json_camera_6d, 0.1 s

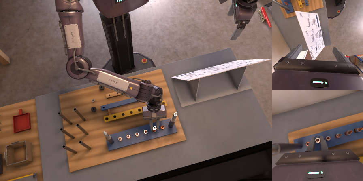R 93 185 1137, 7 84 53, -100 8 1, 18. L 382 -261 900, 3 39 92, 6 -92 38, 110. Base. Camera 1216, -3 -39 -92
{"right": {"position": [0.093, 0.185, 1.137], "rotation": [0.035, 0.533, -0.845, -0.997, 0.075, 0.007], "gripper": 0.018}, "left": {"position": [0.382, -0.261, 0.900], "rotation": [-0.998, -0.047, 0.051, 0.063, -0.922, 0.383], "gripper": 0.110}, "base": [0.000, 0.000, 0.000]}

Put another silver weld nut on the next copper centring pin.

{"right": {"position": [0.092, 0.185, 1.139], "rotation": [0.034, 0.533, -0.845, -0.997, 0.076, 0.007], "gripper": 0.000}, "left": {"position": [0.382, -0.261, 0.900], "rotation": [-0.998, -0.046, 0.052, 0.063, -0.922, 0.382], "gripper": 0.110}, "base": [0.000, 0.000, 0.000]}
